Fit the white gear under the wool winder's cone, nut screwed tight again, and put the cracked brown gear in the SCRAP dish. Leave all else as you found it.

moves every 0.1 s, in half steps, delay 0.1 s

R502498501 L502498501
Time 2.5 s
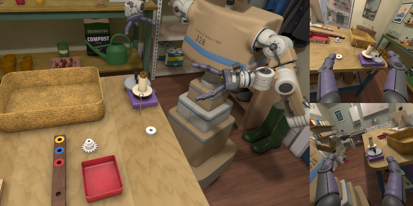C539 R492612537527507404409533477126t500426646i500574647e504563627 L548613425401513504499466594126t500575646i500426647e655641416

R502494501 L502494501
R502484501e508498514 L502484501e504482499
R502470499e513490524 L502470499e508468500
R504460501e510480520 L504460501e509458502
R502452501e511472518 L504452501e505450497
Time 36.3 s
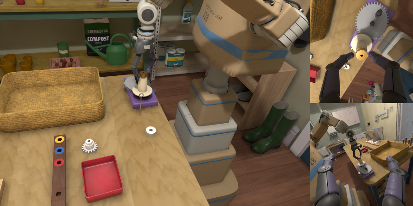C539 R493572534483507402407533518126t500426646i500574647e554533617 L498620445499600499574501567036t500527646i500474647e535520412

hold
hold
Lt500494500i500506500
hold
Lt500494500i500506500
Lt500499500i500506500
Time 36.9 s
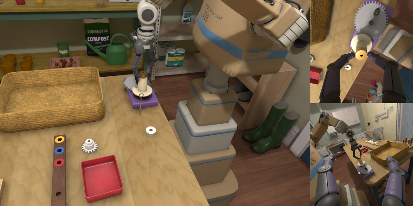C539 R493572534483507402407533518126t500426646i500574647e554533617 L498620445500600499575501566027t500522646i500478647e535520412

Lt500497499i500504499
Lt500492497i500511496
Lt500487495i500518493
Lt500485495i500520492
L504496499500478500500
L502496499500434500500
L502496499500402500500
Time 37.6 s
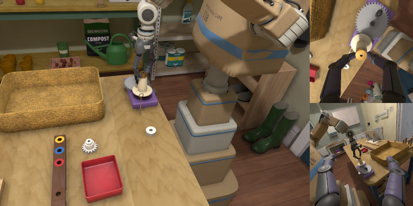C539 R493572534483507402407533518126t500426646i500574647e554533617 L498620445500600499558501581023t500520646i500480647e534522411

L501496498501390502500
L501496498501390502500
L501496498500390500500
L501496498500392500500
L501496498501392502500
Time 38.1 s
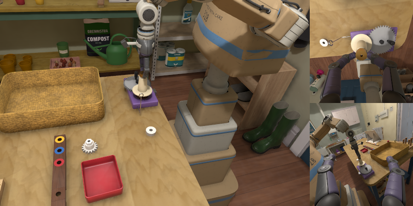C539 R493572534483507402407533518126t500426646i500574647e554533617 L498620446500600500459500591023t500520646i500480647e531528407

L501496498501390502500
L501496498500390500500
L501496498498390501500e497510505
L503494497498390501500e500500506
L503494497500390500500e500498506
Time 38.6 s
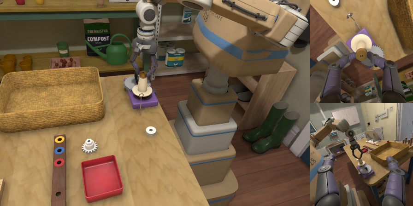C539 R493572534483507402407533518126t500426646i500574647e554533617 L498620446500600500400500501023t500520646i500480647e530532405

L503496497500390500500e502496506
L503494497500388500500
L503494497500390500500e500498506
L503494497500390500500e502492506
L505494497500390500500e501496504
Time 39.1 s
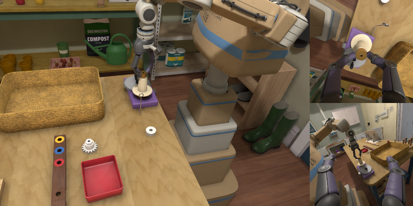C539 R493572534483507402407533518126t500426646i500574647e554533617 L498620446500600500449500414023t500520646i500480647e530531405

L505494497500388500500e500500506
L504494499500388500500e500500506
L504494499500390500500e500500506
L506494498500392500500e499502504
L504494499500390500500e500498506
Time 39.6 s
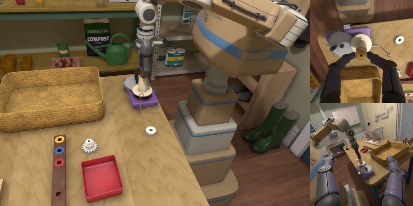C539 R493572534483507402407533518126t500426646i500574647e554533617 L498620445500600500540500408023t500520646i500480647e530532405

L504494499500390500500e500498506
L504494499501390502500e500498506
L504494499501390502500
L504494499500410500500
L502494499500454500500
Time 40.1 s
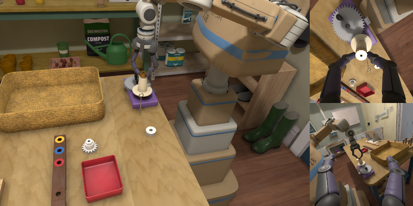C539 R493572534483507402407533518126t500426646i500574647e554533617 L498620445500600500598500482023t500520646i500480647e530533405

hold
hold
hold
L504498499500500500500
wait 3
Lt500491497i500513495
Lt500498499i500503499
Lt500502500i500499500
Lt500504500i500497500
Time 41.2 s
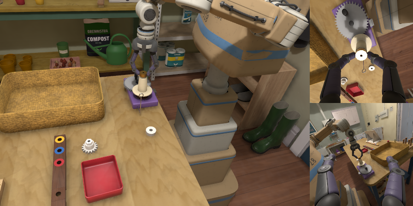C539 R493572534483507402407533518126t500426646i500574647e554533617 L498620445500600499599500489027t500522646i500479647e530534405

Lt500506500i500494500
hold
Lt500502500i500497500
hold
L501496498500514500500
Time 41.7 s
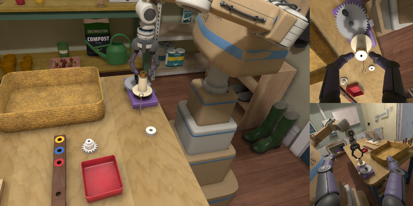C539 R493572534483507402407533518126t500426646i500574647e554533617 L498620445500600499599500489036t500527646i500474647e530534405

L501496498500554500500
L504496499500588500500
L504496499500602500500
L504496499500606500500e508476512
L504498499500604500500
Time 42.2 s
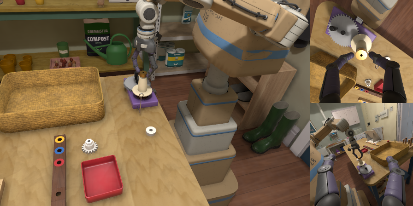C539 R493572534483507402407533518126t500426646i500574647e554533617 L498620446500600499554500416036t500527646i500474647e531529406

L503498497500602500500
L501498498500604500500
L504498499499606498500e509480516
L504498499500604500500
L504498499500604500500
